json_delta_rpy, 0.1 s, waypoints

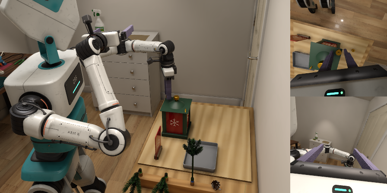R 311 111 605, 17 98 -7, 98 -16 9, 128. L 513 297 194, 0 0 -100, -16 99 0, 44. Base. Camera 524 -963 924, -9 86 -50, 100 6 -7

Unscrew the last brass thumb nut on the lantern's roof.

{"right": {"position": {"x": -0.5, "y": 0.1, "z": 0.3}}, "left": {"position": {"x": -0.2, "y": 0.1, "z": -6.0}, "rotation": {"roll": -0.2, "pitch": 0.0, "yaw": 0.4}}, "base": {"forward": 0.3, "left": 0.0, "turn_left": 0.0}}
